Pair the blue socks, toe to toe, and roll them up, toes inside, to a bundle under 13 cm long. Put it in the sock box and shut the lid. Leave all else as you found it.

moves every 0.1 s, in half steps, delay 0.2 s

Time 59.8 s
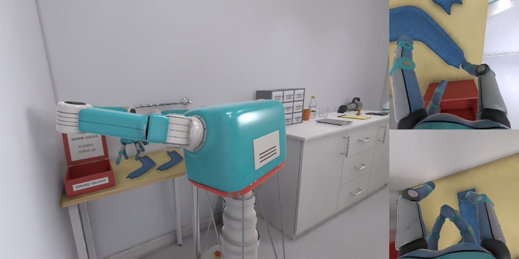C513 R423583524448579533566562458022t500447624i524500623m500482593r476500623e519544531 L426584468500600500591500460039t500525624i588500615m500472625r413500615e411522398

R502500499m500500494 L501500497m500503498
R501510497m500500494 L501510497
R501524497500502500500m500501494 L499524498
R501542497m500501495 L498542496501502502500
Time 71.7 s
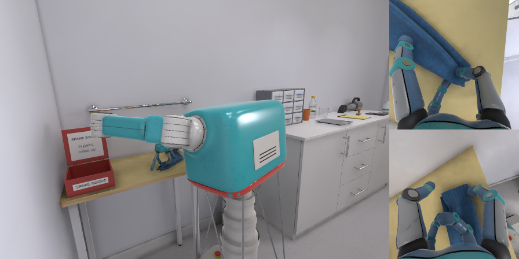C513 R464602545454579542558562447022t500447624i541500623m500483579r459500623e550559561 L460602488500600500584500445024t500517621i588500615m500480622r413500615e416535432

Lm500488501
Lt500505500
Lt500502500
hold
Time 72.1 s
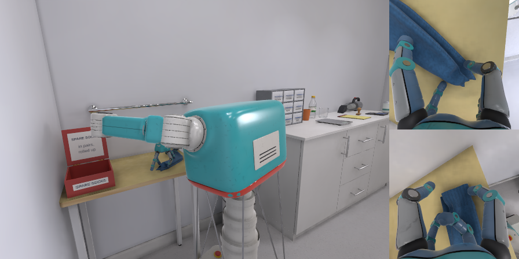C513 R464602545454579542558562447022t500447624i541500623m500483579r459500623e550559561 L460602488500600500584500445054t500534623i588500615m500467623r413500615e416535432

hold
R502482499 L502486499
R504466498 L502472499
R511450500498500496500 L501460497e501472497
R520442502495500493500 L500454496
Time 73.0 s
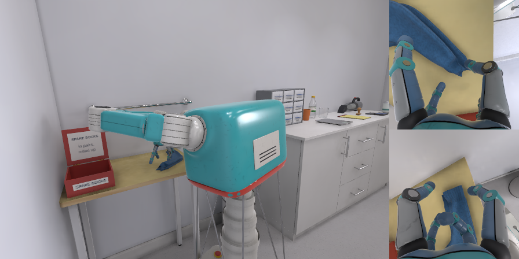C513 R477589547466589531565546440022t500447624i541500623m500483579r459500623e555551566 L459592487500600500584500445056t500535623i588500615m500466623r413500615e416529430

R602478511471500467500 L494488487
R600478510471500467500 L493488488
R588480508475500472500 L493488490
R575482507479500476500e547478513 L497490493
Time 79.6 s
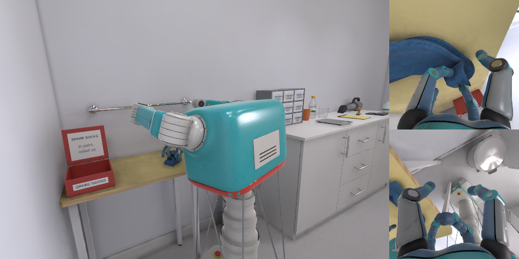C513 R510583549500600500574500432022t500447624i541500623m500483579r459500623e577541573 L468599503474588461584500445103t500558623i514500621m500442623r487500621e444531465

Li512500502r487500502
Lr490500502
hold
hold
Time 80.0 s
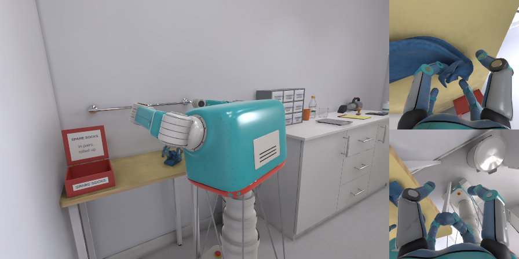C513 R510583549500600500574500432022t500447624i541500623m500483579r459500623e577541573 L468599503474588461584500445103t500558623i526500623m500442623r474500623e444531465

Li501500500
L502496499502500499500
L504494505508500494500
L507494510517498488500
L512494519529496481500
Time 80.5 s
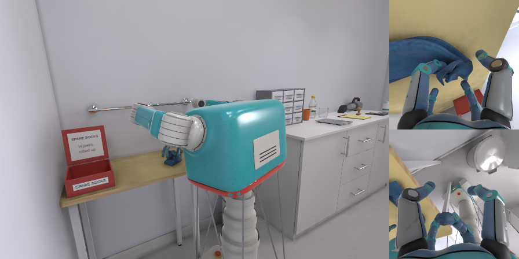C513 R510583549500600500574500432022t500447624i541500623m500483579r459500623e577541573 L469598503476590463584500445103t500558623i528500623m500442623r472500623e443531465

L517492525537496475500
L519486529541498474500
L517478525540500476500
L502460499526502485500
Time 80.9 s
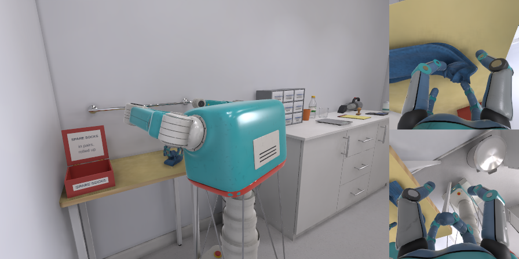C513 R510583549500600500574500432022t500447624i541500623m500483579r459500623e577541573 L472597509492599487585500448103t500558623i528500623m500442623r472500623e435530458

L484446472512504493500
L468454451506506498500
L463470438502506499500
L468484446
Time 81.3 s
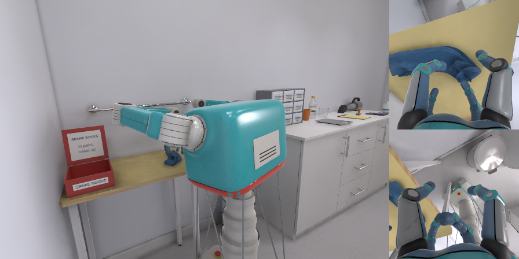C513 R510583549500600500574500432022t500447624i541500623m500483579r459500623e577541573 L470589505500600500584500445103t500558623i528500623m500442623r472500623e426526448

L479490466497504499500
L490494482
hold
hold
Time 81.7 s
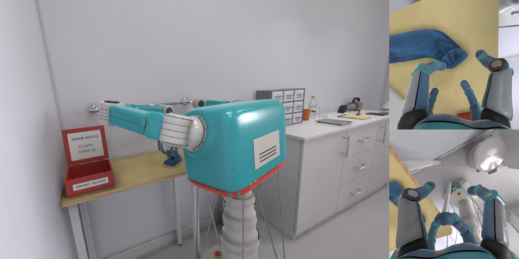C513 R510583549500600500574500432022t500447624i541500623m500483579r459500623e577541573 L465586497500600500582500443103t500558623i528500623m500442623r472500623e421525440

hold
L492508492504498498500
L484520483507496497500
L473534472511494495500
L469544468512494493500
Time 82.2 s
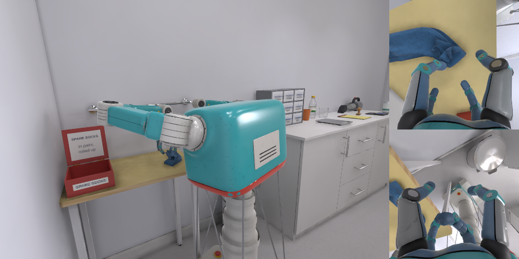C513 R510583549500600500574500432022t500447624i541500623m500483579r459500623e577541573 L463588496501600502583500444103t500558623i528500623m500442623r472500623e419527436

L474538470510494493500
L482524479507496497500
R502498499 L492512491504498498500
L498502496
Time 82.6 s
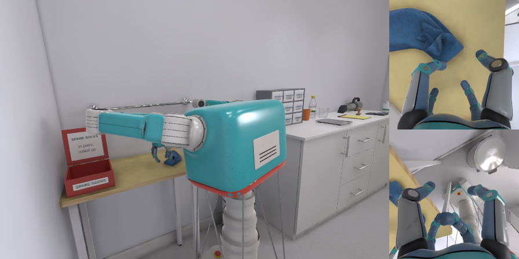C513 R510582549500600500574500432022t500447624i541500623m500483579r459500623e577541573 L458596490506599509585500447103t500558623i528500623m500442623r472500623e414532425

hold
hold
L510502502493500505500
L521506508486500508500
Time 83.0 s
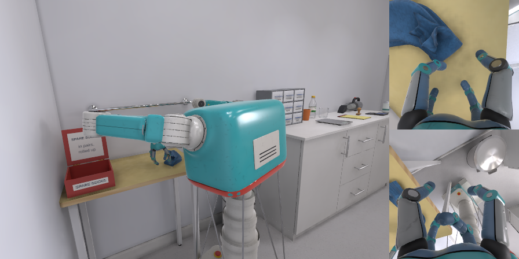C513 R510583549500600500574500432022t500447624i541500623m500483579r459500623e577541573 L457598489506599510585500448103t500558623i528500623m500442623r472500623e414532425

L530506520486500508500e527494563
L533504532488500507500
L533502542
L533498547
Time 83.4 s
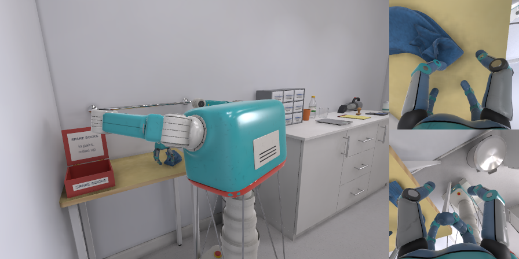C513 R510583549500600500574500432022t500447624i541500623m500483579r459500623e577541573 L462599493500600501585500448103t500558623i528500623m500442623r472500623e419532437

L528488540
L519480529
L504474505506500498500
L490470481508500494500
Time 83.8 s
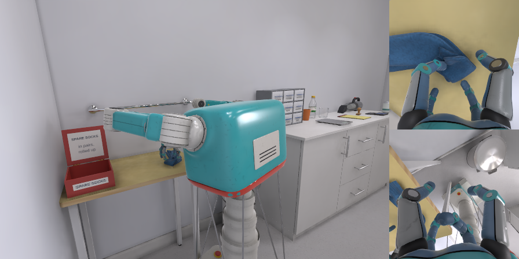C513 R510583549500600500574500432022t500447624i541500623m500483579r459500623e577541573 L468598502500600500585500448103t500558623i528500623m500442623r472500623e424532446

L483476470510500493500
L486488471508500494500
L493496483506500498500
L498496494
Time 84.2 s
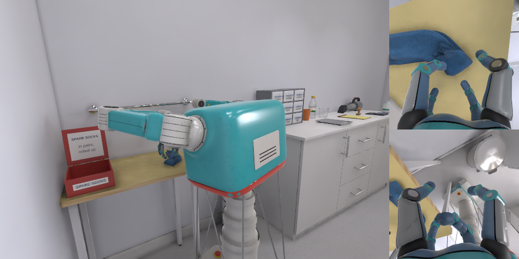C513 R510583549500600500574500432022t500447624i541500623m500483579r459500623e577541573 L465594497504600507585500448103t500558623i528500623m500442623r472500623e419530438

hold
hold
L502506499501504497500
L502514499503506497500
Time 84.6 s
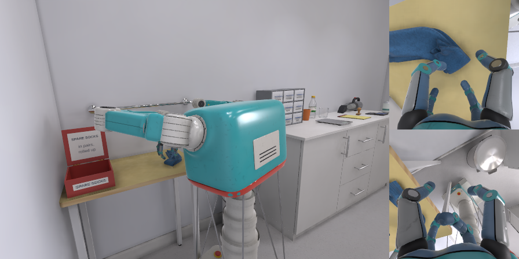C513 R510583549500600500574500432022t500447624i541500623m500483579r459500623e577541573 L465593497504600507585500448103t500558623i528500623m500442623r472500623e419530437

L501524497506506498500
L501530497504506498500
L502528499
L502524499
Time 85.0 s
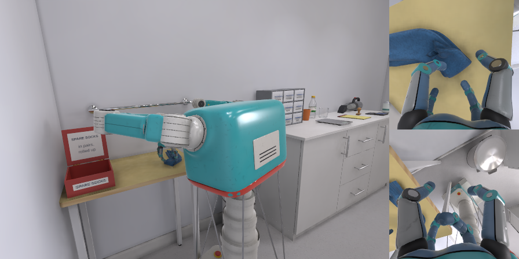C513 R510583549500600500574500432022t500447624i541500623m500483579r459500623e577541573 L465600497507599510583500444103t500558623i528500623m500442623r472500623e418534435

L502520499
L502516499
hold
hold
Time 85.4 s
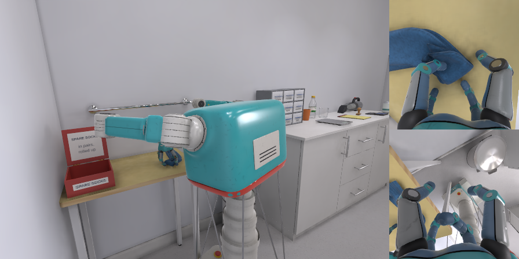C513 R510583549500600500574500432022t500447624i541500623m500483579r459500623e577541573 L465604497507599510582500443103t500558623i528500623m500442623r472500623e418537436

L499500498
hold
Li491500500r498500500
Li492500501
Li486500496r509500500
L501500497500500500500i485500495
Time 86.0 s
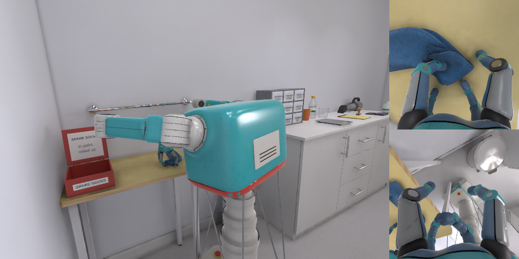C513 R510583549500600500574500432022t500447624i541500623m500483579r459500623e577541573 L465604497507599510582500443103t500558623i524500624m500442623r471500623e418537436

L501500497i485500494r514500496
Li487500495r516500494
Li488500495r516500493
Li488500495r513500495
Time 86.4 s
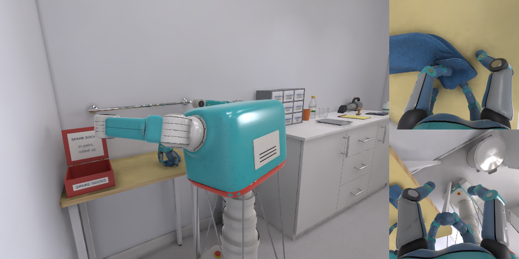C513 R510583549500600500574500432022t500447624i541500623m500483579r459500623e577541573 L465604497507599510582500443103t500558623i511500619m500442623r482500622e418537436

Li488500494r512500495
Lr513500494
Li487500493
Lr514500493
Li487500492
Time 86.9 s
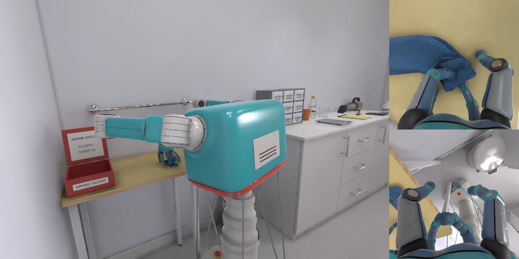C513 R510583549500600500574500432022t500447624i541500623m500483579r459500623e577541573 L465604497507599510582500443103t500558623i506500619m500442623r488500621e418537436

hold
L500498496
L499494483
L500492465
L500488444
L499482431
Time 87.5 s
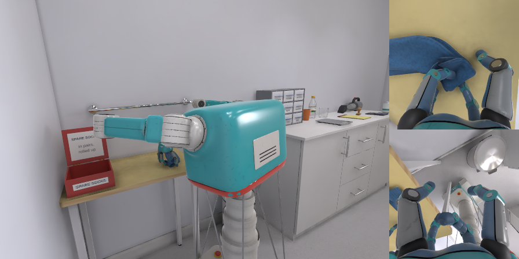C513 R510583549500600500574500432022t500447624i541500623m500483579r459500623e577541573 L465603492507599510582500443103t500558623i506500619m500442623r488500621e417537433

L500468450495494504500
L504456479488486507500
L508446508481478510500e521454543
L508442525478474509500
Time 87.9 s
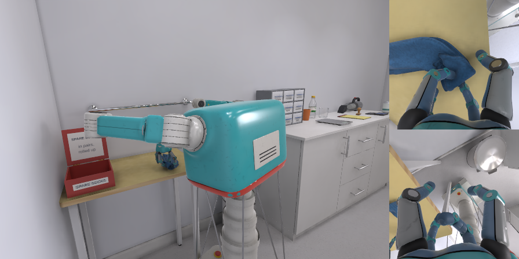C513 R510583549500600500574500432022t500447624i541500623m500483579r459500623e577541573 L465597483504600506585500448103t500558623i506500619m500442623r488500621e415532428

L507450532480472509500
L508462534482468508500r515500492
L509472535483466507500
L509478537485466504500
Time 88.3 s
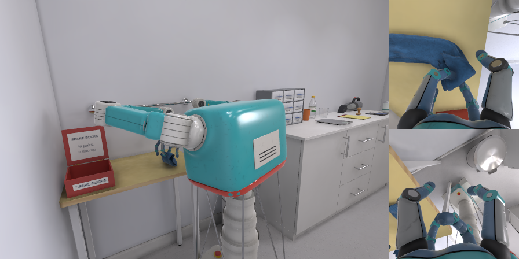C513 R510583549500600500574500432022t500447624i541500623m500483579r459500623e577541573 L466587490497599489596500471103t500558623i505500619m500442623r488500621e421524440

L508488538486466502500
L505500537486466502500
L507506536486468502500
L507512536485468500500
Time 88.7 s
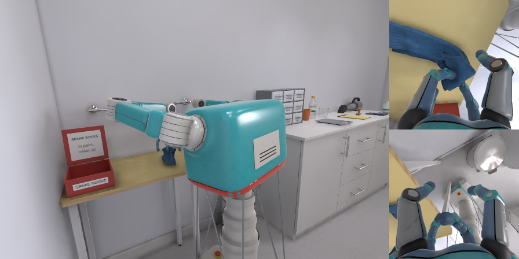C513 R510583549500600500574500432022t500447624i541500623m500483579r459500623e577541573 L467585499499597477600500496103t500558623i505500618m500442623r488500622e428523450

L507520536485468500500
L506530534484468498500
L504536531481472497500r515500491
L505538526481476495500
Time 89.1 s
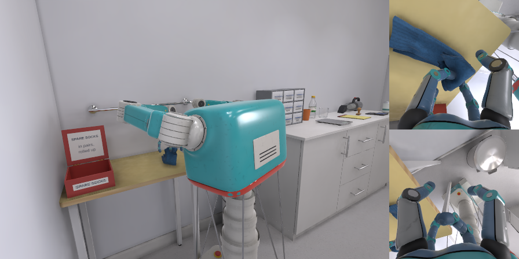C513 R510583549500600500574500432022t500447624i541500623m500483579r459500623e577541573 L469590506506594467598500517103t500558623i505500618m500442623r488500622e435528458

L503528518482484494500
L502518510488490497500
L502508504
L500502500498498501500
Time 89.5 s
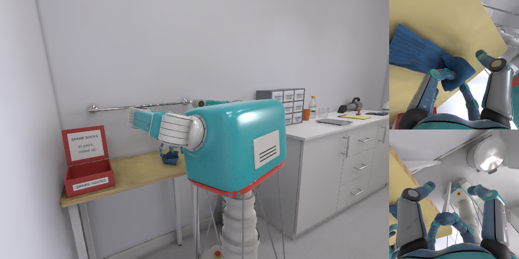C513 R510583549500600500574500432022t500447624i541500623m500483579r459500623e577541573 L469597510515589456595500531103t500558623i505500618m500442623r488500622e443536465

L502498499
hold
hold
L499488494496500495500
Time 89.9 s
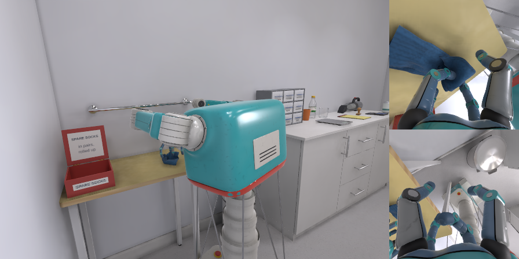C513 R510583549500600500574500432022t500447624i541500623m500483579r459500623e577541573 L469597510515588455595500531103t500558623i505500618m500442623r488500622e443536465

L499480487488500492500
L498476479482500488500e505496507
L500476474476502484500e509492507
L498482470473502483500e511496506
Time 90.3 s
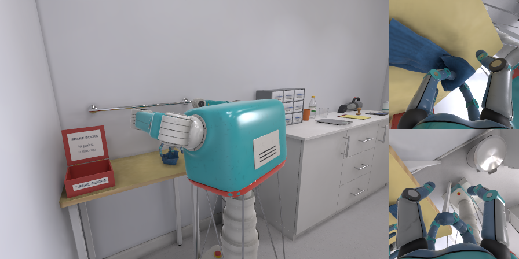C513 R510583549500600500574500432022t500447624i541500623m500483579r459500623e577541573 L469593507521582446595497531103t500558623i505500618m500442623r488500622e444536465

L501490467474502485500e509502505
L501494471479502487500e505502502
L502496480485500491500
hold
